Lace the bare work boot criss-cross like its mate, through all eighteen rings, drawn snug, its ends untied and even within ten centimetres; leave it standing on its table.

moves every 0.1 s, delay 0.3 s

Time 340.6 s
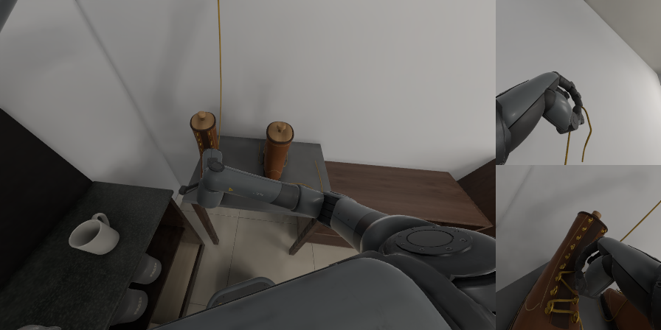C549 R465627362491579561500439579000t517539608i524551609m506544565r487542558e559608299 L491474366597518519495583445000t517460608i524450609m506455565r487458558e399533282

Rt500494500i501509500m500500507r500500506
Ri501505500r500500504
hold
hold
hold
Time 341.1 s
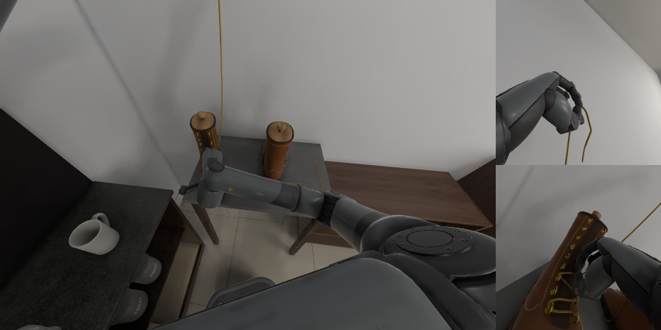C549 R465627362491579561500439579001t517534607i525559609m506543573r487540565e559608299 L491474366597518519495583445000t517460608i524450609m506455565r487458558e399533282

hold
R500499500
R501496497 L500499499
R502491494 L500498499
R503485489 L500495499
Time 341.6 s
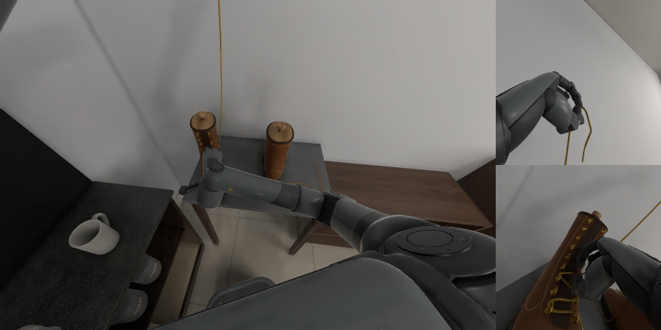C549 R465627362491579561500439579003t517532607i525560609m506544575r487540567e559608299 L491474366597518519495583445000t517460608i524450609m506455565r487458558e399533282

R506478486502499500500 L500493499
R513471485505496500500 L501493499
R519466486508494499500 L501495499501500500500
R522463487510492499500
R524463489512490499500e540480503
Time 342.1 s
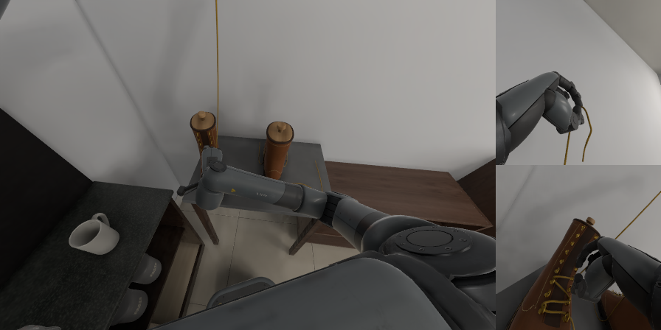C549 R466621358491578562499438579003t517532607i525560609m506544575r487540567e561607299 L490472365597518519495583445000t517460608i524450609m506455565r487458558e400532282

R522467490513489498500
R519472491514488497500
R516476492514488497500
R514480494513489497500
R511485497510490497500
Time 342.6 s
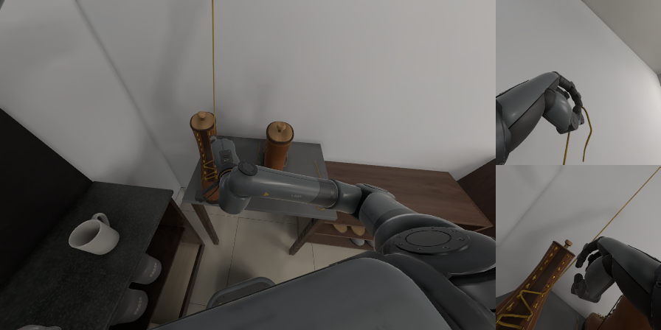C549 R477601352481565573486424564003t517532607i525560609m506544575r487540567e581599300 L491471365597518519495584446000t517460608i524450609m506455565r487458558e400531283

R507489500508492497500e520487492
R503490499507493498500e512517472
R507489502508493498500e510535454
R512486506510491497500e516514464
R512484507512488495500e522485485
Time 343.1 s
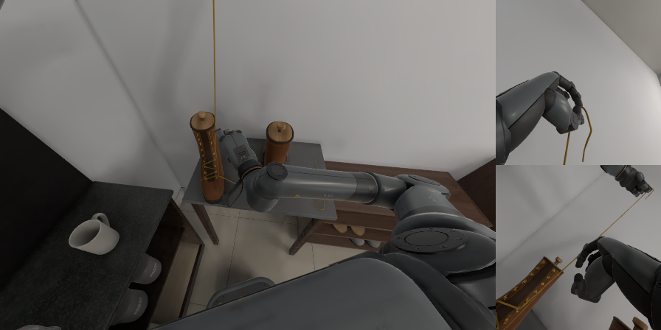C549 R483591349469550581470414542003t517532607i525560609m506544575r487540567e597587297 L491471365597518519495584446000t517460608i524450609m506455565r487458558e400531283

R510484508513487494500
R509485509512487495500
R508485508511486494500
R508485507511486493500
R508486508511486493500
